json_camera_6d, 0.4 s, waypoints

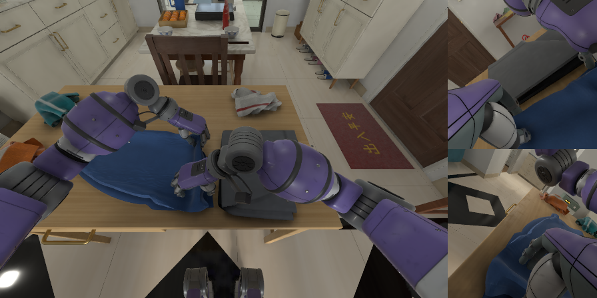R -78 122 439, -7 58 81, -100 -4 -6, 60, tips 15 9 124, 21 85 125, 4 84 125, -13 85 121. L -91 -16 521, 0 58 82, -100 0 0, 1, tips 15 -41 123, 21 -58 126, 4 -57 125, -13 -52 122. Base. Head 0 54. Camera 1216, 0 -58 -81
{"right": {"position": [-0.078, 0.122, 0.439], "rotation": [-0.003, 0.814, -0.581, -0.998, -0.044, -0.055], "gripper": 0.060, "thumb": [0.015, 0.009, 0.124], "index": [0.021, 0.085, 0.125], "middle": [0.004, 0.084, 0.125], "ring": [-0.013, 0.085, 0.121]}, "left": {"position": [-0.091, -0.016, 0.521], "rotation": [0.001, 0.816, -0.578, -1.000, 0.003, 0.002], "gripper": 0.001, "thumb": [0.015, -0.041, 0.123], "index": [0.021, -0.058, 0.126], "middle": [0.004, -0.057, 0.125], "ring": [-0.013, -0.052, 0.122]}, "base": [0.000, 0.000, 0.000], "head": [0.000, 0.951]}

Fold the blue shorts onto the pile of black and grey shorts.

{"right": {"position": [-0.078, 0.124, 0.442], "rotation": [-0.003, 0.814, -0.580, -0.997, -0.046, -0.060], "gripper": 0.060, "thumb": [0.015, 0.009, 0.124], "index": [0.021, 0.085, 0.125], "middle": [0.004, 0.085, 0.125], "ring": [-0.013, 0.085, 0.121]}, "left": {"position": [-0.091, -0.016, 0.521], "rotation": [0.002, 0.816, -0.578, -1.000, 0.003, 0.002], "gripper": 0.000, "thumb": [0.021, -0.080, 0.100], "index": [0.020, -0.033, 0.113], "middle": [0.005, -0.044, 0.119], "ring": [-0.013, -0.051, 0.121]}, "base": [0.000, 0.001, 0.000], "head": [-0.008, 0.951]}
